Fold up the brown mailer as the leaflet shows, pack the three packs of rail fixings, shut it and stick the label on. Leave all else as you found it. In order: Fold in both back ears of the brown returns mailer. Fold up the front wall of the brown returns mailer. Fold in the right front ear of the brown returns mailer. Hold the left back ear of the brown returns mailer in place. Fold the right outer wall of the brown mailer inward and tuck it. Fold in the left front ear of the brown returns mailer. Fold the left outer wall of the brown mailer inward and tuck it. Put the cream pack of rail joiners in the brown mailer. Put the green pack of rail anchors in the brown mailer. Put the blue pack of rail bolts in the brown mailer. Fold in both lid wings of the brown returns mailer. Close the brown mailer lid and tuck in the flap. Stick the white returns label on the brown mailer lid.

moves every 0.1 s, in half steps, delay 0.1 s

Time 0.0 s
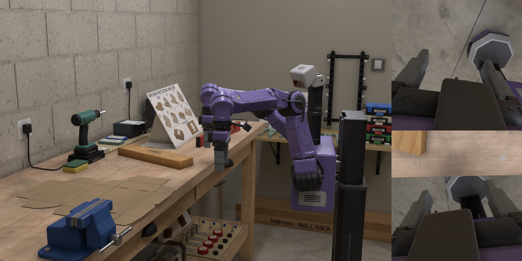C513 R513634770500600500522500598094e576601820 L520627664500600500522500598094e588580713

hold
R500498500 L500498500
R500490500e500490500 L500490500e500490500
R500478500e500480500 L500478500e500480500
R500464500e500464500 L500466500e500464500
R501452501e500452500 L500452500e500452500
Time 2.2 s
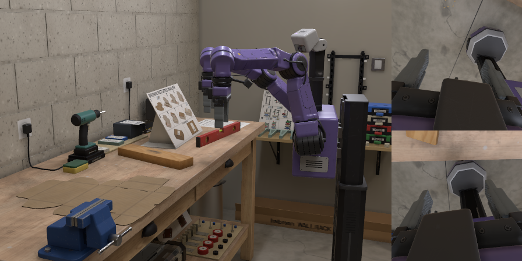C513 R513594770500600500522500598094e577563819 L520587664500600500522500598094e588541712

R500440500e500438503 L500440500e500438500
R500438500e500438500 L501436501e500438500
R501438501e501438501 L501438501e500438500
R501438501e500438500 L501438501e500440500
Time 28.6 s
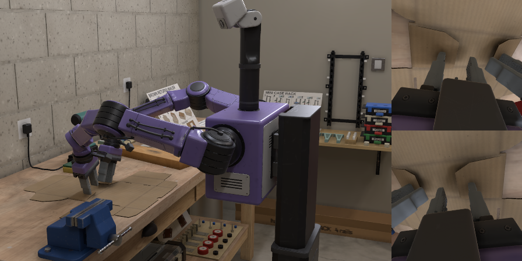C513 R413649690481594471535534587040e501573724 L404649670506594535535465587039e441569583

R503478503 L499478496e500492489
R506456506 L499456490e501482482
R516432510 L501436484e504472473
R542408508501494501500 L514422475
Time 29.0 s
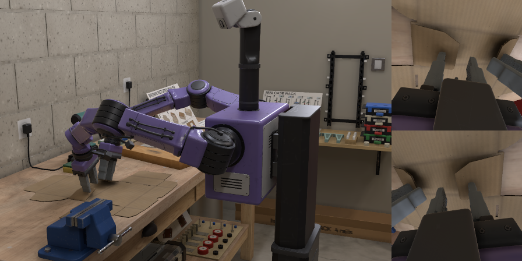C513 R413646691481594471535534587040e502572724 L404646669506594535535466587039e441568582

R571394506504486501500 L528420469500500500460
R599412491511462503500 L549438476499502496500
R615444473518438504500e566450538 L566466487497502494500
R619478460524416504500e552470533 L574504508496504490500
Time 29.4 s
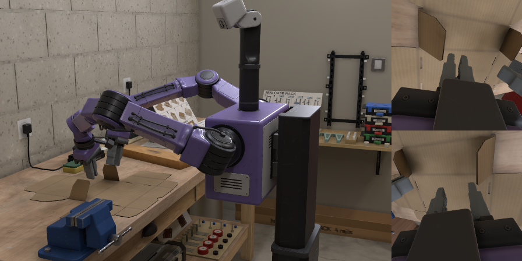C513 R425631691483595473522530593040e512560730 L410634665507594534535465587000e443559575

R615502453528406506500e540482525 L568538523496504490500
R610512452530402504500e531486517 L554568525496504490500
R607516452531400506500e524488513 L540584523
R607520449531400506500e518490507 L524582513499502496500
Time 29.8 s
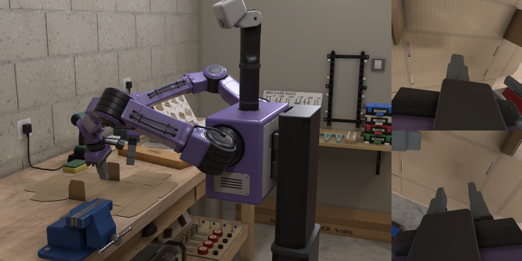C513 R441631684491598481475516596040e518558734 L419642669512594532535466587000e443561578

R606526445531400506500e511492503 L513574507
R600536436531402506500e497494494 L506558503
R593546429530404504500e483498486 L503544500
R582554426527412504500 L500532500
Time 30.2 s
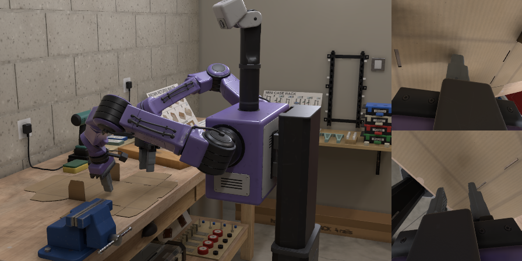C513 R457636676494600494431500573040e519557733 L420652670513594532535466587000e442565581

R569554431523422503500 L500522500
R554546443518438504500 L500516500
R538536459511454503500
R523524475507472501500
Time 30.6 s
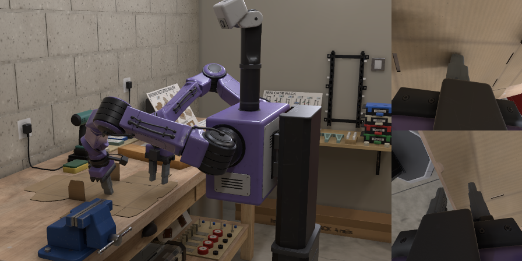C513 R466643666492600502410492543040e514557729 L420653670513594533535465587000e441566581

hold
hold
hold
hold
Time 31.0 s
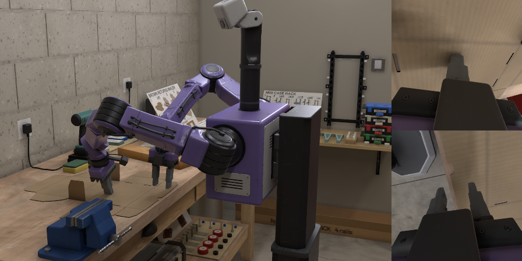C513 R468645664492600503407491537040e513557728 L420653670513594533535465587000e441566581

hold
hold
hold
R494502503
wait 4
